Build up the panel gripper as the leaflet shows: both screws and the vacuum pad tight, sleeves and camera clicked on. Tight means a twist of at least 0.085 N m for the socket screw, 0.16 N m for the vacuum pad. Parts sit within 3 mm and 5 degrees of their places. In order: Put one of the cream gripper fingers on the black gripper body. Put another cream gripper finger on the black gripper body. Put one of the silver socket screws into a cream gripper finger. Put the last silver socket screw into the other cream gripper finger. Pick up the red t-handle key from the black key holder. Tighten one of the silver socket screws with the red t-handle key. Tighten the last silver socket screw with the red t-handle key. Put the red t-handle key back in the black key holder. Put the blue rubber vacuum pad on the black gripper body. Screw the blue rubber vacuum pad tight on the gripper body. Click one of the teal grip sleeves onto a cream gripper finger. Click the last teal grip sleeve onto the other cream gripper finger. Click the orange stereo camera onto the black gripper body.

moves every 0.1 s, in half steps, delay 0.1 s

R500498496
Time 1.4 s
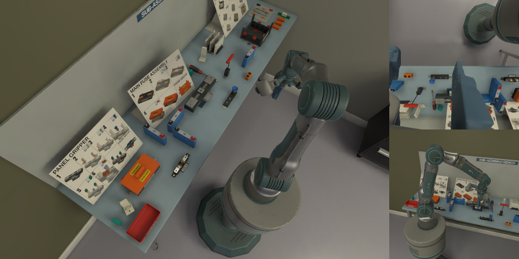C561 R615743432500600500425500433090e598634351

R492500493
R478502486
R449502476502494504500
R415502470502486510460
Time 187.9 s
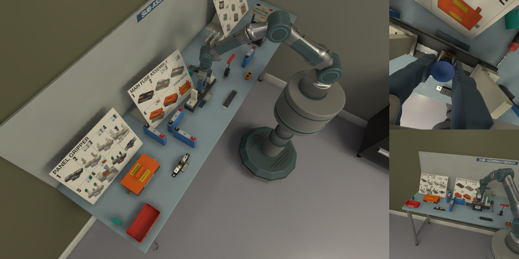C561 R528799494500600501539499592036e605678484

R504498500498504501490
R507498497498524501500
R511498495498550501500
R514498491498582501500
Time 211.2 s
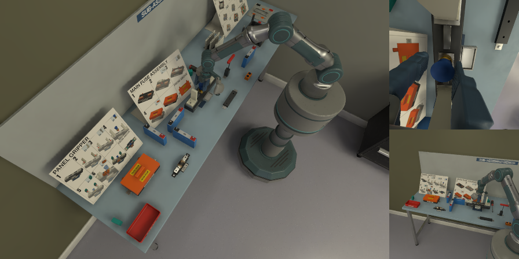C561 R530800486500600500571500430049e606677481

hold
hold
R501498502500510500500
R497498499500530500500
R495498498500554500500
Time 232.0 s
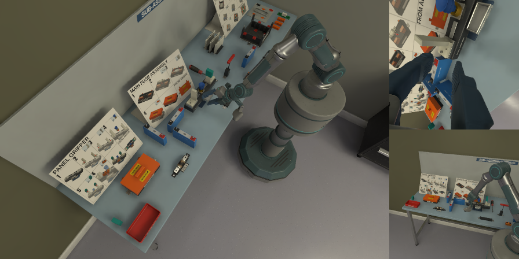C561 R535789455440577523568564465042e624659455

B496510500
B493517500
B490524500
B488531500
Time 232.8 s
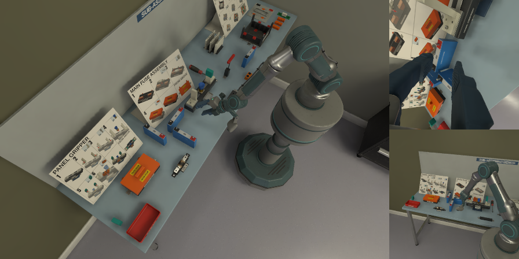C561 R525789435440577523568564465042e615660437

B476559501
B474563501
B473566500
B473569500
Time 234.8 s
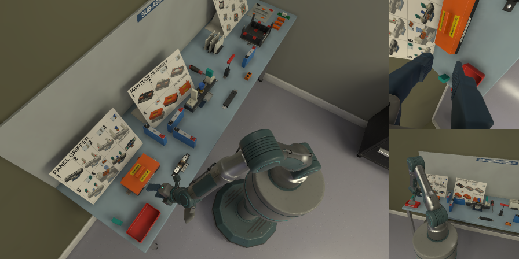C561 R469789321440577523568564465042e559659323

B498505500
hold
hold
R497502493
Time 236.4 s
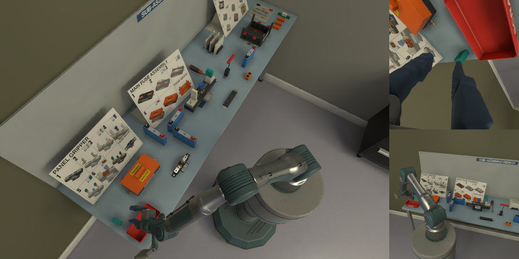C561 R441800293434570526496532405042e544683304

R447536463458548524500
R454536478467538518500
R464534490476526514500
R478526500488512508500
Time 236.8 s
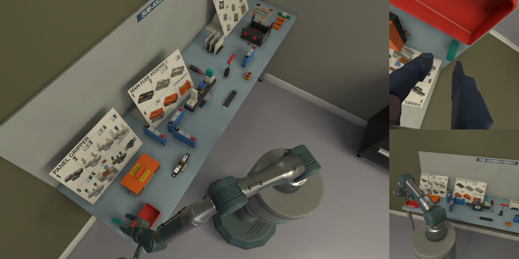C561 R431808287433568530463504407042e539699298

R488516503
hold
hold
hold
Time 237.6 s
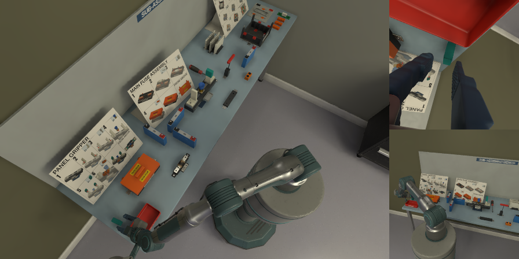C561 R427813288431567529461500408042e537706298

R466534516
R466536516
R467532515
R480520514
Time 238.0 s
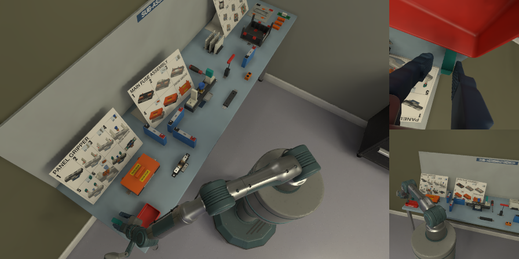C561 R419822291431567528462500408042e533716301

R494506510
R501496506
R504496503
hold
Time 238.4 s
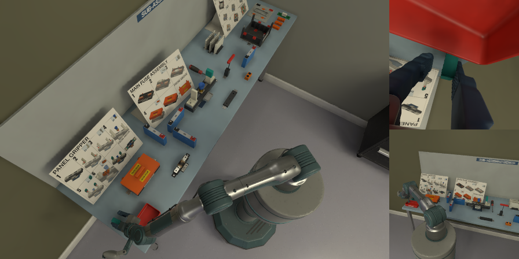C561 R417824293431567528462500407042e532721302

R504498500500500500460
R504496500500500500460
R504496500500500500460
R503496501500500500464
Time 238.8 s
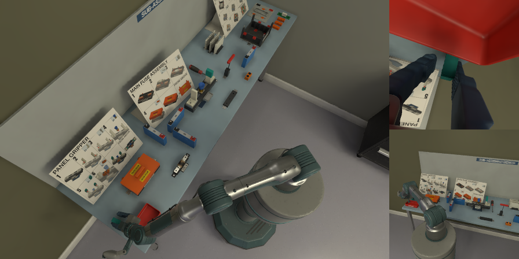C561 R417824293431567528462500407025e532721302

hold
hold
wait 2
R504484500
R507470506
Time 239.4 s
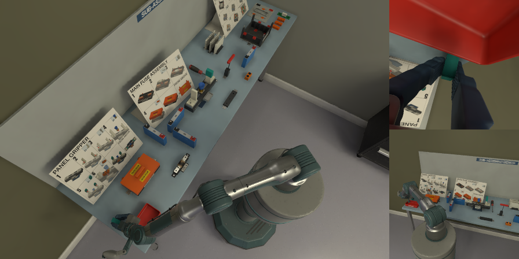C561 R417824293431567528462500407019e532721302

R518450525
R530438550
R544434579500502500500
R555438598500504500500
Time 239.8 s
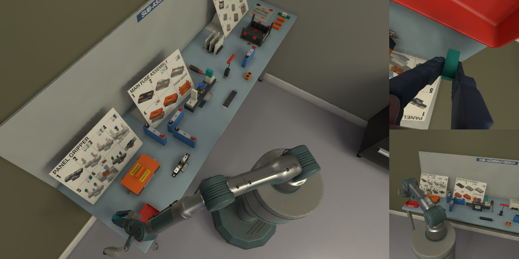C561 R420816298431566528463500407019e533710305

R562446608
R563450610501504497500
R564454611501506497500
R563454614
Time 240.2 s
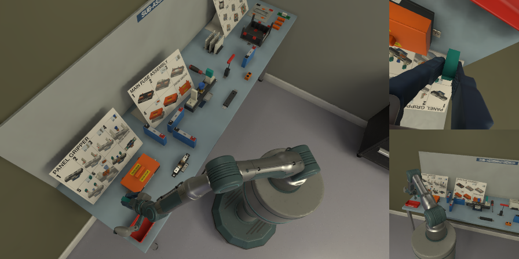C561 R431805318431566528461499408019e537689315

R564458616502506499500
R564460616
R563460614500506500500
R563460614500506500500
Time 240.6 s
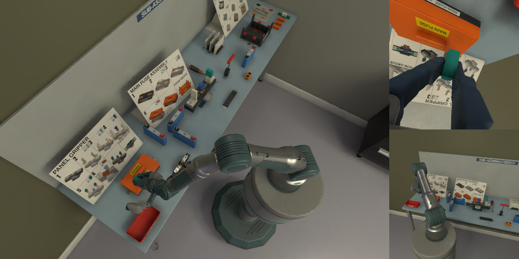C561 R444796341432567530459499409019e542675328

R564462616
R564464616502504499500
R564466616502506499500
R564466616
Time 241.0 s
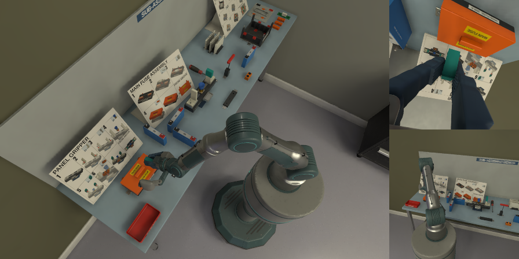C561 R457789364432567532457499410019e550664342

R564466616502504499500
R564466616500504500500
R564468616500506500500
R564470616
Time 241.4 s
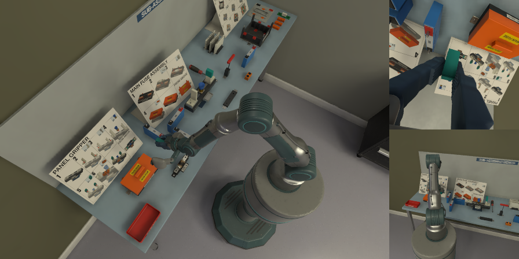C561 R470782387433567533455499411019e559656355

R564472616502504499500
R564472616502506499500
R564472616
R564472616502506499500
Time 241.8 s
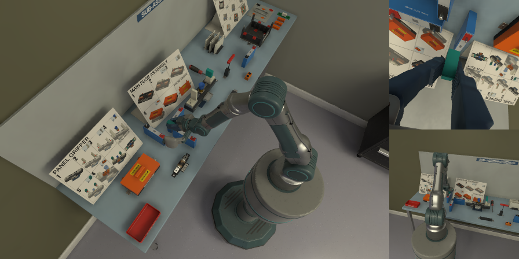C561 R483777410434567535452499412019e569652367

R565474618
R563476619500504500500
R563478619500504500500
R563482619502506499500
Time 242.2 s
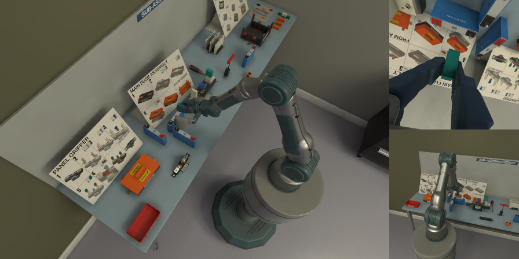C561 R495772434435567537450499413019e578650377

R561484619
R559490616502504499500
R549498603500504500500
R538506584
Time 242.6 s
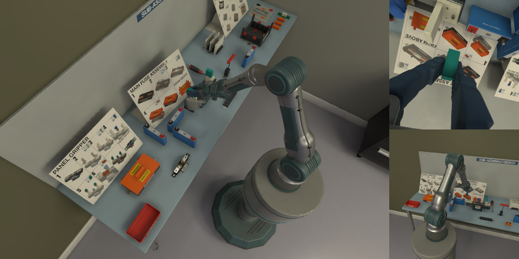C561 R508770458436567538448499414019e586651388

R521512554502502499500
R511514528
R502508508
R500502500
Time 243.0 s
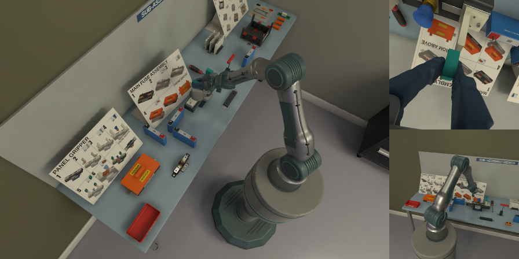C561 R513773471437567539447499415019e587655395

hold
hold
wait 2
R500498496
R497498495
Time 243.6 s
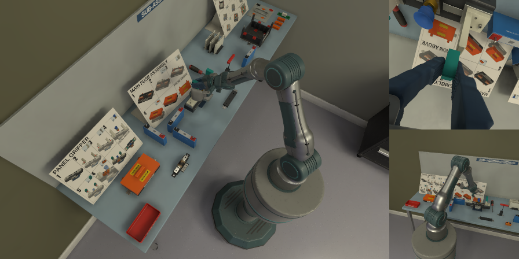C561 R513773471437567539447500415019e587656396

hold
hold
hold
R502498495
R501502493
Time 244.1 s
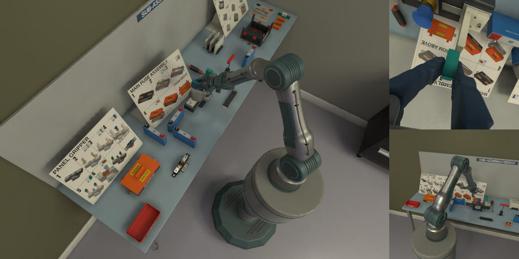C561 R513773471437567539447500415019e587656396

R498504490
R498506490
R497506488
R498506490499500503500
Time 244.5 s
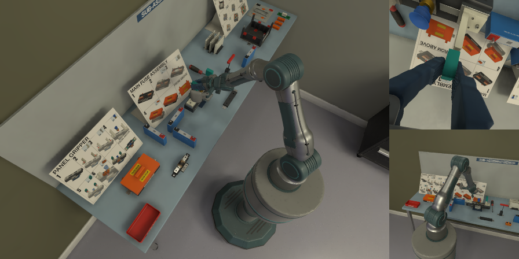C561 R512774469437567539447500415019e586656395

R498506492
R500508496
R501508497
R501510497
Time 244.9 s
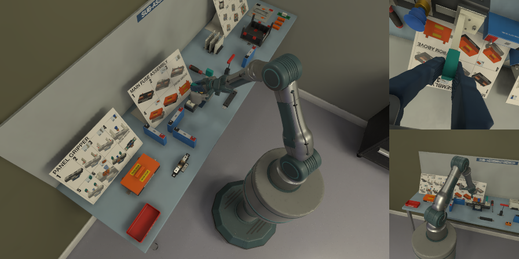C561 R512776468436567539447499415019e585657396

R501512497
R501516497
hold
hold
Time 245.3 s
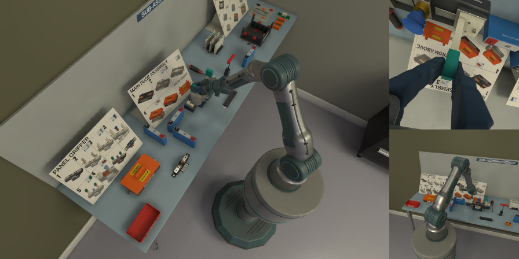C561 R512779468436567539447499415019e584658397

hold
hold
R501510497
R501524497
R501538497
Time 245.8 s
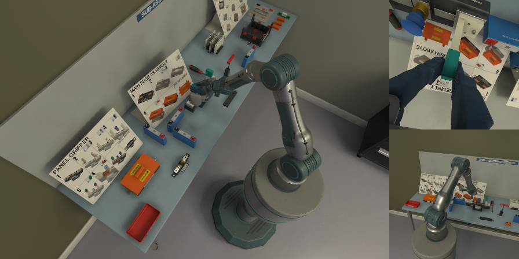C561 R512780468436566539447499415019e584659398

R499538498
R501532497
R501524497
R501520497
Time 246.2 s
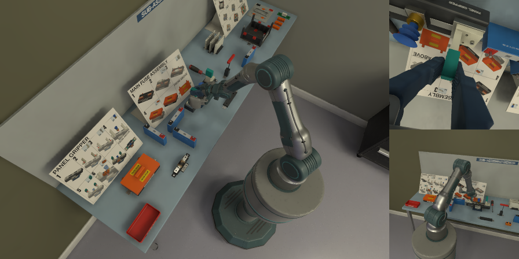C561 R512787468436566539447499415019e581663402

R501526497
R499526498496500497500
hold
hold
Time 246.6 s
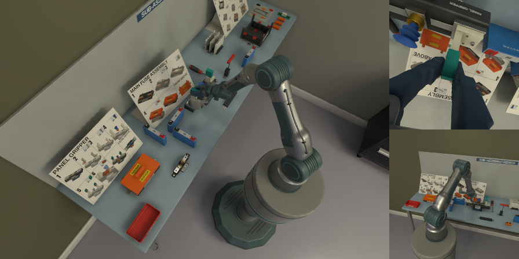C561 R512787468436566540447500415019e581664402

R499514498
R501504497
R501498497
R501496497
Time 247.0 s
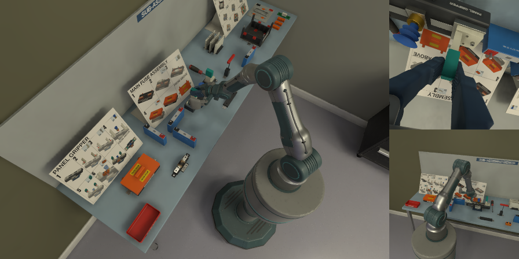C561 R512787468437566540447501415019e581664402

R501494497
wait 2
R499496498496500502516
R498496496
R497496493
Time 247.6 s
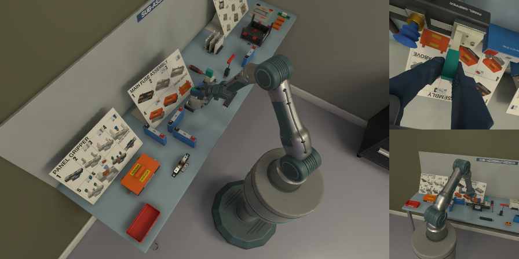C561 R512787468437566540447500415019e581663402

R495494489
R497496488
hold
hold
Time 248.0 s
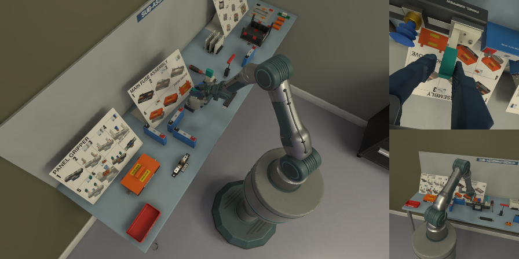C561 R511787467436566539447499415036e581663401

hold
hold
hold
R510490493
R518484487
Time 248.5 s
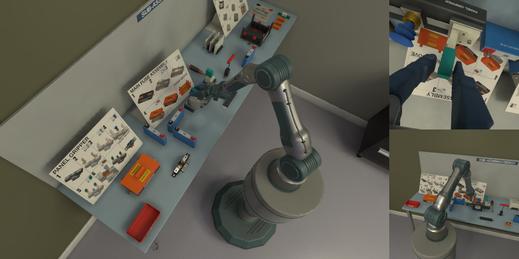C561 R511787467436567539447499415036e581663401

R529476482
R536472478
R551458478
R567448482502500499538
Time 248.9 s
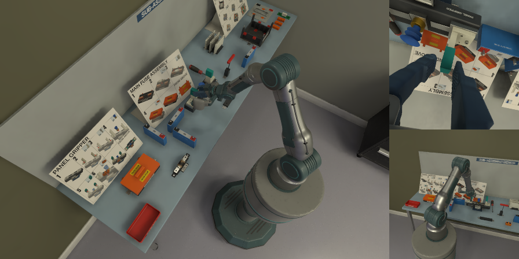C561 R517782463436566539447499415036e585658398

R590448495503500501500
R608458509502500504500
R618476526502500504500
R620492538502502504500
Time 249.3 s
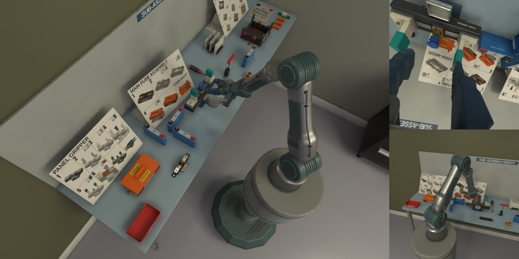C561 R536773463435565540447499415074e597650393

R619506550502502504500
R615514556504502503500
R610522559504500503500
R606526560504502503500
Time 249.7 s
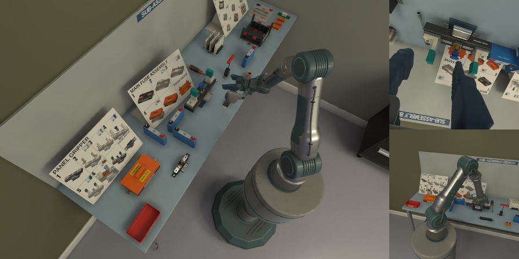C561 R560775473434562541447499415074e610651399

R603532564504502503500
R602536565504502503500
R598540566502502504500
R594542568502502504500
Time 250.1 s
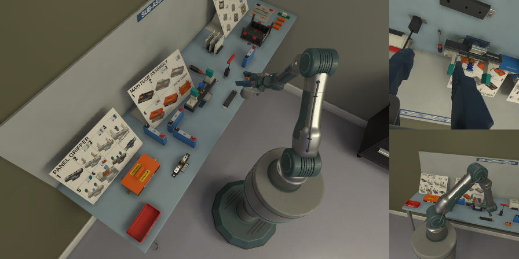C561 R581782486432559543447499415074e623659411

R591544570504502503500
R589548571504502505500
R585552572
R582556574504504503500
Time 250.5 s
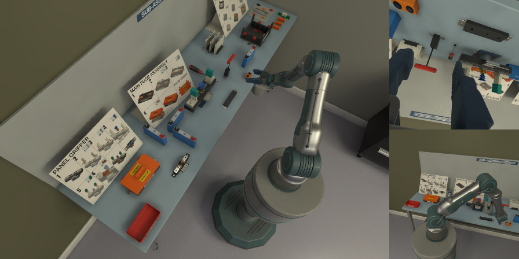C561 R600792501430556544446499416074e635672422

R575558575505504502500
R567562572504502505500
R549560565504502503500
R529556553
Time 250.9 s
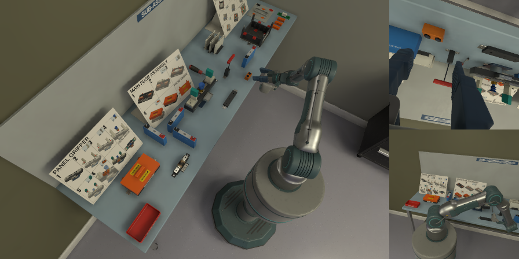C561 R615805516428554545446499416074e646691431

R507538534503504501500
R497524517
R494508507502502499500
hold
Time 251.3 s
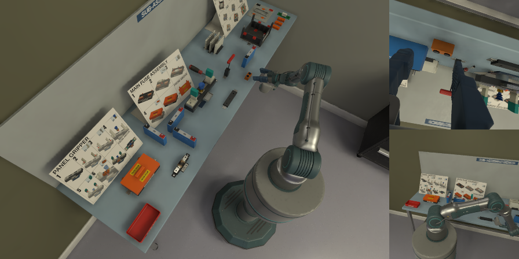C561 R617813523429553546445499416074e648703436

R499496498
hold
R496498497
R490502502
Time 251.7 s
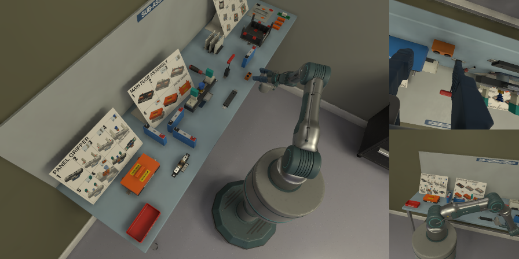C561 R617813523429553546445500417074e648704436

R480510509
R469520519
R459526526
R454530529502502499500
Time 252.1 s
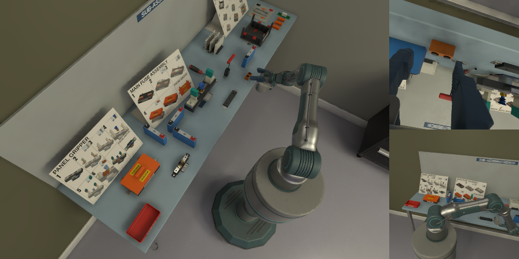C561 R613817526429553546445499416074e646707438

R457528527
R472518520
R491506513
R500498504
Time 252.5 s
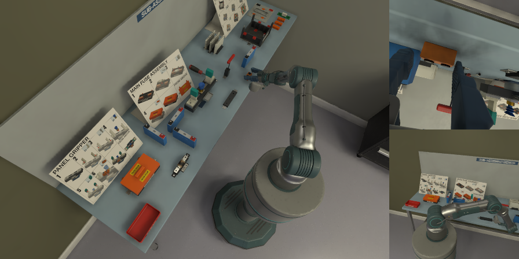C561 R605822532430553547444500417074e640715440

hold
R498498496
R499496498500500500460
R499496498500500500460
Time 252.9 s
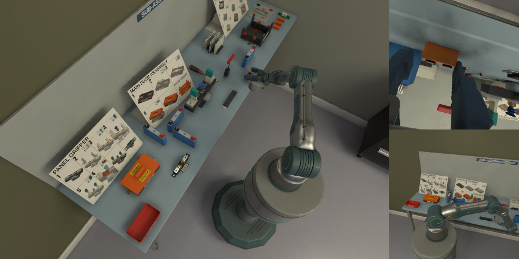C561 R605822533430553547444500417074e640716440

R501496497500500500460
R500496496500500500460
R498496496500500500490
R498496496500500500490
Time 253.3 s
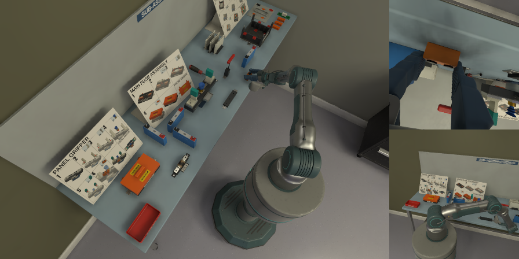C561 R605822533430553547444500417055e640716440

R499496498500500500490
hold
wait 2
R500498496
hold
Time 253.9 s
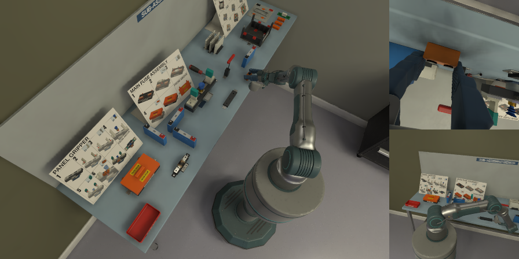C561 R605822533430553547444500417055e640716440

hold
R500486496
R497470495
R483446484
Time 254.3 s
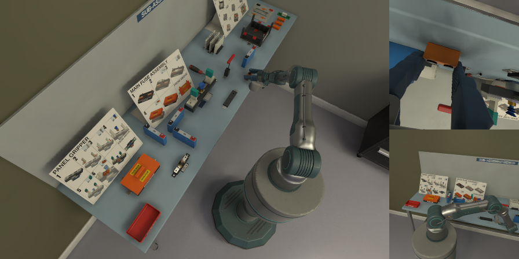C561 R605821532430553547444500417055e640715440

R465428468
R439426447500498500500
R420432429
R409444419500496500500
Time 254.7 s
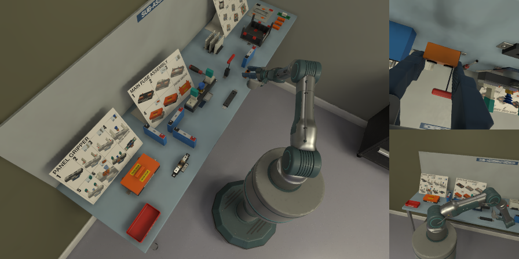C561 R597808525430553547444500417055e636701437

R407452416
R405460417501496502500
R402464416
R401470416498496501500
